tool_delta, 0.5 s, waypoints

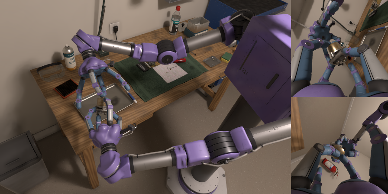R -118 702 605, 40 54 -74, -13 -77 -63, 3, tips 0 -11 163, 115 0 177, 0 12 164, -116 0 177. L -117 738 558, -26 0 97, 92 32 25, 38, tips 0 27 176, 60 0 179, -5 -30 178, -59 0 178. Camera 993, 8 75 66, 99 -10 0

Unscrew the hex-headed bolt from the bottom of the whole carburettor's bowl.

R500500500500500500516t500492500i511500494m500508500r488500494 L500499500501500500485t500472484i500500500m504551457r500500500
